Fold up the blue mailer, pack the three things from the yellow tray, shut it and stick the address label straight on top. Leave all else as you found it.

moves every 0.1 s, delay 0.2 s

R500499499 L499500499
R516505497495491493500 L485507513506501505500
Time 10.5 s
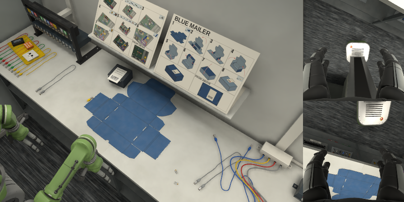C553 R431780367500600500405500531126t518426647i518574647m482574647r482426647e385742309 L341780403500600500595500468126t518574647i518426647m482426647r482574647e295737345

R542513495486477481500e506500509 L464518534514503513500
R557514499480467474500e508502513 L452521547519505517500e498507498
R561507506478463472500 L451518551521507519500
R559498516478461473500 L454513550522508519500
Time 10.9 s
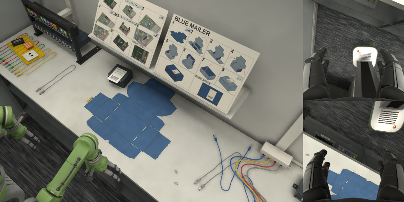C553 R443783365518598489402519509126t518426647i518574647m482574647r482426647e387742311 L331785413488598513593515467126t518574647i518426647m482426647r482574647e295739344

R555491525477461473500 L459507547522510518500
R549485536477461472500 L465501545521512517500
R542479546478460473500 L472496545521514517500
R533474556478460473500e502503506 L481493544520516516500e498515496
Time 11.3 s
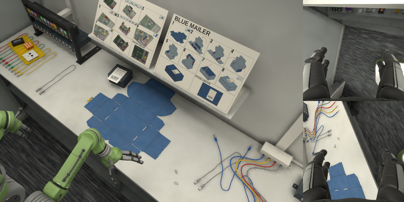C553 R469782373562576481429545446126t518426647i518574647m482574647r482426647e391745318 L312789435468584544580549465126t518574647i518426647m482426647r482574647e293744342

R523471565478460472500 L488489543520518516500
R511470572478460472500 L497485541519520516500
R500469577479460472500 L506482540519521515500
R487470580480460471500 L516480538518523515500
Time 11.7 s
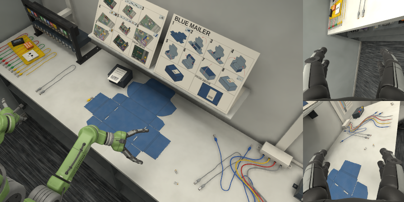C553 R483770399590543506490535407126t518426647i518574647m482574647r482426647e393746324 L305785456465559573556575466126t518574647i518426647m482426647r482574647e292749341

R475470581481460471500 L524478535517525516500
R463473580482461471500 L532477532516527517500
R452476577482460470500 L539477529516528517500
R444481571483461470500 L547479525515530518500
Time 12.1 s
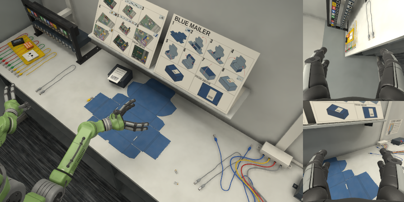C553 R477756435586513550551497414126t518426647i518574647m482574647r482426647e394747331 L314776473483532593526593473126t518574647i518426647m482426647r482574647e293752343

R437486565484461471500 L553480521513531519500
R438492552485464473500 L551483515511529518500
R445496537487469477500 L545486510510525516500
R450500528488473479500 L540489506508523515500
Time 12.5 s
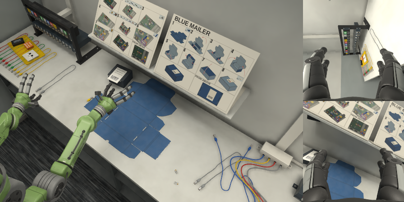C553 R452749466549502587576450458126t518426647i518574647m482574647r482426647e395743338 L335767483519513597491599489126t518574647i518426647m482426647r482574647e295751349

R448504524486472477500 L543492503508525518500e510455531
R441510520483468474500e506462521 L550494501508529523500e511459536
R443517513480466472500e506472520 L551499499508531526500e511467538
R452526504477466470500e506486518 L547504497507532528500e510476536
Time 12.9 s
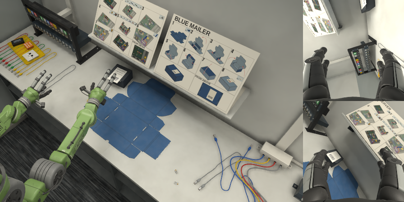C553 R428750479512510599562421500126t518426647i518574647m482574647r482426647e397729345 L355763486549510587465593509126t518574647i518426647m482426647r482574647e299736360

R467527493476469470500e505495516 L537506496505531531500e509485534
R481528483474472470500 L526508495504530533500
R498525475473475469500 L513508496504529535500
R513520469471478469500 L502507498503527536500
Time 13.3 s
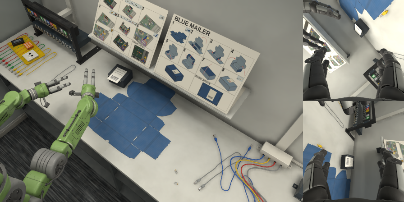C553 R410761481482540590519412543126t518426647i518574647m482574647r482426647e399722351 L373765485573526563443573537126t518574647i518426647m482426647r482574647e303726375

R530515462469483469500 L487505500501524538500
R544505458469487468500 L474500503501522539500
R556492452468490467500 L461492506500520540500
R564479448467494467500 L450483508499518541500
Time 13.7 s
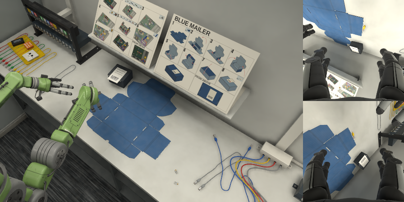C553 R417772465488584553460447575126t518426647i518574647m482574647r482426647e401713357 L373770484566567533434531568126t518574647i518426647m482426647r482574647e307716388

R550478460474498475500 L458481506499512532500
R524487480487500488500 L480489501499505516500
L496498498
hold
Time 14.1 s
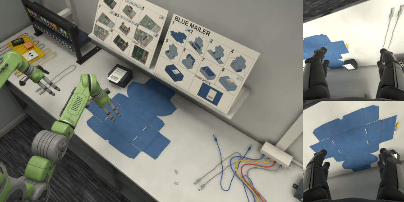C553 R440766447521596518443497582126t518426647i518574647m482574647r482426647e403706361 L354765487532592522443500582126t518574647i518426647m482426647r482574647e310705398

R499499498
hold
hold
L500498497
hold
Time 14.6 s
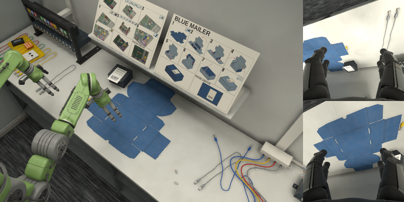C553 R440766446522596516443499582126t518426647i518574647m482574647r482426647e403705362 L354765487530593522443500582126t518574647i518426647m482426647r482574647e311705399

hold
hold
B501499498
B505495488
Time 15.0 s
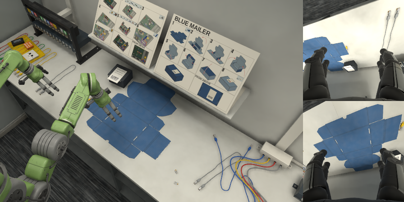C553 R440766446522596516443500582126t518426647i518574647m482574647r482426647e403705362 L354765486531593522443500582126t518574647i518426647m482426647r482574647e311705399

B511487471
B517479454
B521474445
B522474443
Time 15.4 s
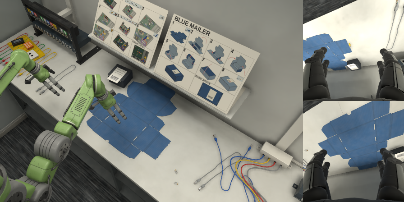C553 R451765442524596515448500585126t518426647i518574647m482574647r482426647e408705361 L367765486533592520448500585126t518574647i518426647m482426647r482574647e318705401

B519477451
B513484465
B506493484
hold
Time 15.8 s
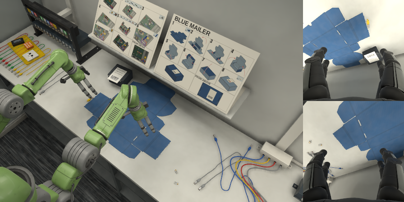C553 R488767426524596511462499593126t518426647i518574647m482574647r482426647e429705352 L412766484534593514462500592126t518574647i518426647m482426647r482574647e346704407

hold
hold
hold
hold
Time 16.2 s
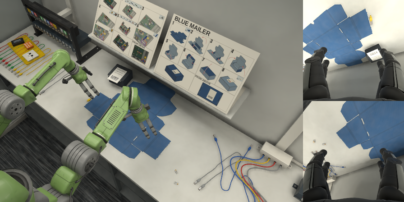C553 R487765423526596511463499593126t518426647i518574647m482574647r482426647e431705350 L412765482535593514463500593126t518574647i518426647m482426647r482574647e350705407

hold
hold
hold
hold
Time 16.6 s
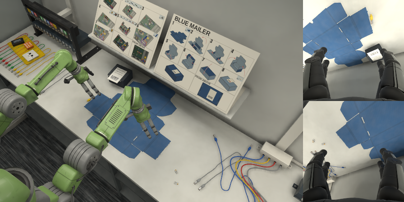C553 R489766424525596510463500593126t518426647i518574647m482574647r482426647e432705351 L414766483534593514463500593126t518574647i518426647m482426647r482574647e351704407

R496498499
R499503500e502503503 L499503500e502503503
R501510500e502509503 L501510500e502509503
R501517499e501516502 L501517499e501516502
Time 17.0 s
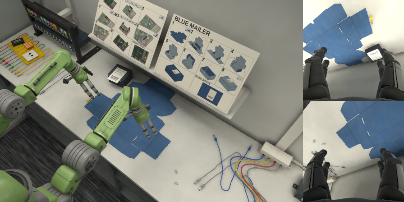C553 R488765424526596511463499593126t518426647i518574647m482574647r482426647e432706350 L413765482535593514463500593126t518574647i518426647m482426647r482574647e351705407

R501522499e501521502 L501521499e501520502
R499526498e501524502 L499525498e501523502
R498523498e501522502 L498523498e501523502
R498520498e501521502 L498520498e501521502
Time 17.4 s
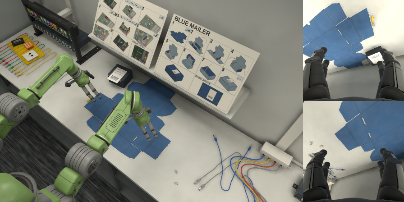C553 R488774424525596510463500593126t518426647i518574647m482574647r482426647e432712351 L414774483535593514463500593126t518574647i518426647m482426647r482574647e351711407

R499518499e502520502 L499518499e502519502
R500519499e502520503 L500519499e502519502
R500519499e501520502 L500520499e501520502
R499520499e501520502 L500520499e501521502
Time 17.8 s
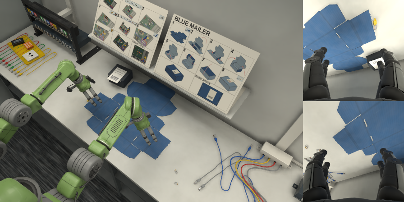C553 R488784424525596510463500593126t518426647i518574647m482574647r482426647e432722351 L413783482535593514463500593126t518574647i518426647m482426647r482574647e351720407

R499519499e501520502 L499518499e501520502
R499518499e501520502 L499518498e501519502
R499517499e501518502 L499517498e501518502
R499513498e501516502 L499513499e501516502
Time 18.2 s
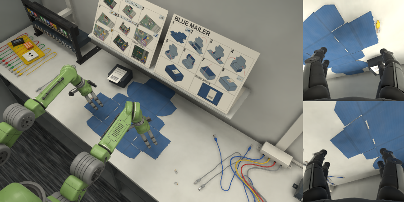C553 R488792424525596510463500593126t518426647i518574647m482574647r482426647e432730351 L413792483535593514463500593126t518574647i518426647m482426647r482574647e351729407

R500506499e501510502 L499506499e501510502
hold
hold
hold
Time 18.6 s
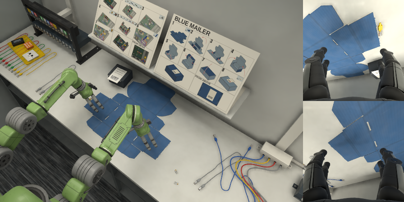C553 R488797424525596511463499593126t518426647i518574647m482574647r482426647e432737351 L413797482535593514463500593126t518574647i518426647m482426647r482574647e351736407

hold
R504517504497500506500e501501502 L505516504499500503500e510507512
R510534509495500513500e512500512 L510533509497501506500e520512522
R512539511494500514500 L511537511497501507500
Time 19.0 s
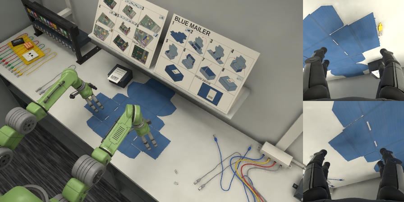C553 R488798424525596510463499593126t518426647i518574647m482574647r482426647e432737351 L413797483534593514463500593126t518574647i518426647m482426647r482574647e351736407

R511534509495500511500e519495520 L509533509498500505500e516512517
R505527503497500506500e512498511 L505527503499500503500e509517509
R499520498 L499520498
R497512497 L497512497
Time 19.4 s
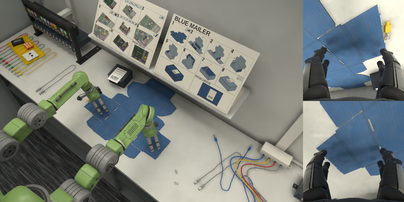C553 R493815428507600503463500593126t518426647i518574647m482574647r482426647e443736362 L418814487526596509464501593126t518574647i518426647m482426647r482574647e359740416

R498510498 L497510497
R499508498 L499507498
R499507498500500500500
hold
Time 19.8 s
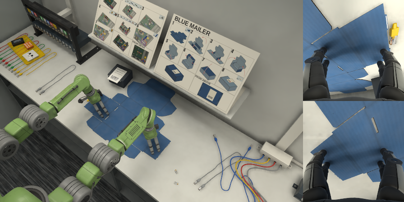C553 R492819428507600503464500593126t518425646i518575646m482574647r482426647e446738364 L418818487526596510464500593126t518574646i518426646m482426647r482574647e360744416

hold
B499499499
Rt500502501 B490493499
Ri500499501 Li500501501 B479487498
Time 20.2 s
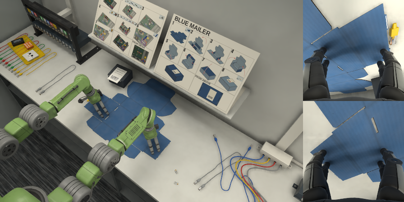C553 R492819428507600503464500593126t518425646i518575646m482574647r482426647e446738365 L418818487526596510464500593126t518574646i518425646m482426647r482574647e360744417

Ri500497501 Lt501497501 B472483497
Ri500495502 Li500502501 B476486497
Ri500494502 Lt501494503 B488492498
Rt501501500 Lt501495502i500504501
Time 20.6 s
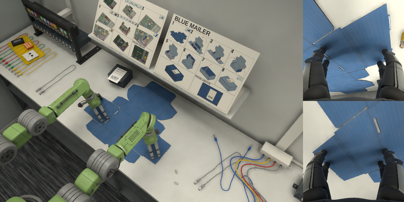C553 R493819417507600502464501593126t518426647i518577645m482574646r482426647e446737356 L419818477526596509465500594126t518578645i518424646m482426647r482574647e361743408

Ri500496502 Lt500498501
Lt499500500
Lt500501500i500503501
Li500505502
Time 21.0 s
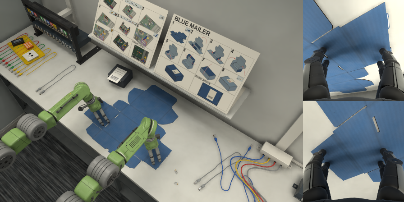C553 R494819414506600503465500594126t519425646i518574646m482574646r482426647e447738351 L420818473526596510465499594126t519573647i518425646m482426647r482574647e361744405

Rt499504502
Lt501500500
Rt499504502 L497507497500500500500t501499500i500504502
hold
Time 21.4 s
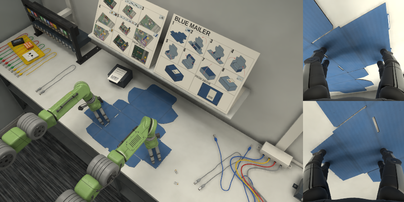C553 R494819415506600503465500593126t519425646i518574647m482574646r482426647e447738352 L420818474526596510464500593126t518575647i518426646m482426647r482574647e361744405

R499500499500500500500t499504502i500496501 L499500499
R498503498 L498503498t501498500i500504502
R496507496e497511496 L497506495e497510495
R491508489e491523489 L491507488e492520489
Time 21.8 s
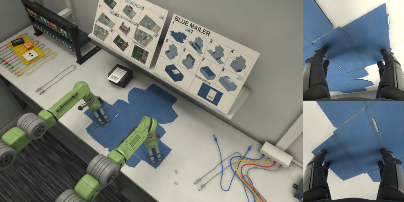C553 R494819415506600502465500594126t518426647i518574647m482574646r482426647e447737352 L420818474526596510464500593126t518575646i518426647m482426647r482574647e361744405

R487508482 L486507482
R483508478 L483507477t501498501i500504501
R482508476t501503501i500497501e483531476 L481506475
R482508476500499501500 L481506475t501497502
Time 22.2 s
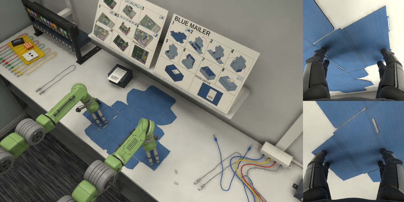C553 R491819412507600502465500594126t517426647i518574646m482574646r482426647e443743348 L417818471526596510464500593126t518575646i518426647m482426647r482574647e358749401

R482508476t502503501 L482506476500499501500
R482507477 L482506476
R481507477 L481506476t500497501
R481507477 L481506476
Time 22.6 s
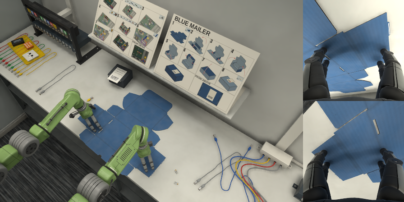C553 R483819402507600502464500593126t518426647i518574646m482574646r482426647e436752338 L409818461526596510463500593126t519575646i518426647m482426647r482574647e351758391

R482507478500499500500t502503500 L483506477
R488507485 L489506484
Rt501502500i500498502 L495506493t501496501
R498507498500500501500
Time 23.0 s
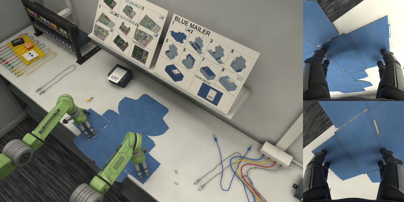C553 R477819394507600502464500593126t519427647i518574646m482574646r482426647e430756329 L402818452526596510463500593126t518575646i518427647m482426647r482574647e345763382

hold
Rt500502501 L499506498500500500500i500503502
Lt501497502
Ri500498500
Li500503501
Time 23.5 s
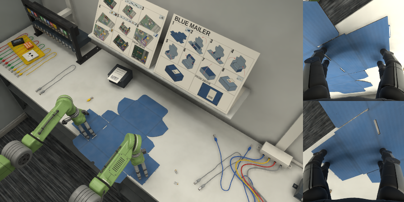C553 R476819393506600503463500593126t519426646i518573647m482574646r482426647e429756328 L401818451526596510463500593126t518574646i518426647m482426647r482574647e344763380

R499507498500499500500t500502502 L498507497
R498507498500497500500i500499500 L496507494500498500500
R498507497500496500500 L494507491500497500500
R498507496501495500500t499502501 L492507488500497501500
R498507496501494500500 L492506488500497501500
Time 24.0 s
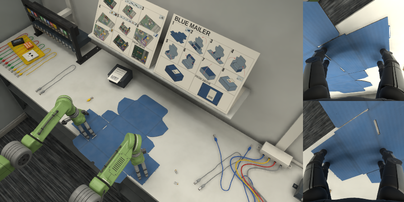C553 R476819393506600502462500593126t519426647i518574647m482574646r482426647e429756328 L401818451526596511462500593126t518574647i518427647m482426647r482574647e343763380

Ri500498501 L495506492
L498506496t501496501
Rt498502500
hold
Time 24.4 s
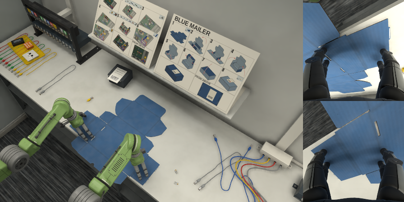C553 R476819393506600502457500590126t519426647i518574646m482574646r482426647e429756327 L399818448526596512459500591126t518574647i518426647m482426647r482574647e341765376

R500507498 Lt501496501
Rt498502501
R500505498t499505501i500495501m500497500r500503500 L499504497
R500492498t499510501i500490501m500491500r500508500 L499494497
R500479498502499500500t500513500i500487500m500488500r500512500 L501483497
R500472494509500503500t500510500i500488500m500489500r500511500 L511482494499498501500t500499500i500501500
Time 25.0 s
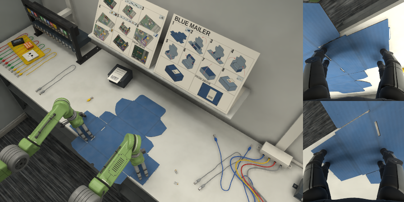C553 R476819392506600502457500590126t519427647i518574646m482572647r482428647e429756327 L399818448525596511459500591126t519573647i518427647m482426647r482574647e341765376

R499474488517501509500t500507499i500490499m500489499r500511499e498502473 L522491487497495504500t499503499i500498499
R499479480530502516500t500505500i500489500m500489500r500511500 L538497480496491507500
R500482475541503522500t500504500i500490500m500489500r500511500 L550499476494488509500
R500486475541503521500t500505500i500495500m500495500r500505500 L546500478495489509500
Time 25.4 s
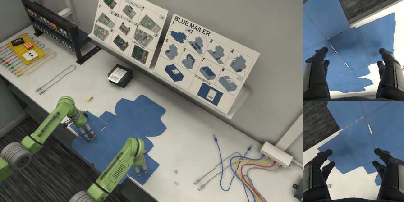C553 R475808390497598521459480589101t518441647i518558647m482558647r482442647e428755320 L405813444520597510454501589126t519572647i518428647m482426647r482574647e344761377

R500490480536502518500t500507500i500496500m500496500r500504500 L535500484496492507500
R498494483532502517500t500504501i500488500m500489500r500511500 L528501487496494505500i500499500
R497495483532502517500t500522499i500462494m500462494r500538494 L526501488496494504500
R494495478538503521500t500501500i500501500m500501500r500499500 L526501488497494504500
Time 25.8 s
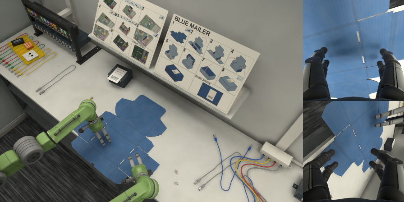C553 R475802382475567570476426562086t518448647i518550647m482550647r482450647e423762302 L423813435507600504441500581126t518573647i518427647m482426647r482574647e360753380

R492495472543503523500t500499499i500510500e500511492 L524502488498494504500e526489506
R491496470537504519500m500521502 L514506492e516498504
R489499473525503513500r500490500e500507496 L504512497499499500500e506505503
R485512478513501507500 L498518500
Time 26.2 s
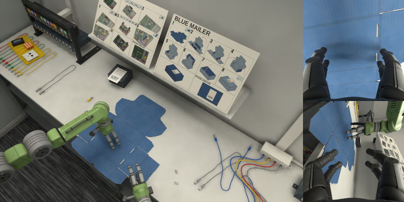C553 R472798374466519592500402520069t518454647i518539647m482539647r482461647e421767296 L433814431500600501435500576126t518574647i518426647m482426647r482574647e372746383

R484527482 L497520501
R484546483501499500500 L497514500
R484555487 Li500501500
R479537506500496500500
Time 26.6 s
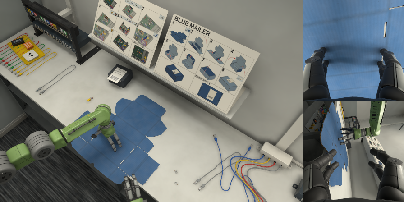C553 R466805363469492595512401496082t518451647i518549646m482549647r482451647e420771293 L435819430500600501434500575126t518574646i518425646m482425646r482574646e374748384

R471512527499491500500 Li500502500
R467499535499488500500 Li500502501
R466495535499487500500 Lt500499501m500501501r500499501
R468491533499485500500
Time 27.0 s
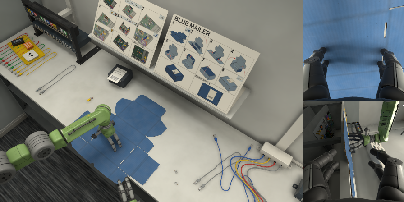C553 R456818367460492591513401496082t518451647i518549646m482549647r482451647e422776295 L435819430500600500434500575126t519575646i518425646m482425646r482575646e374748384

R471488531498484502500 Lt500499501r500499501
R485485524488489510500 Li500503501
R500483517476496519500 Lm500502500r500498500
R508484515470499523500
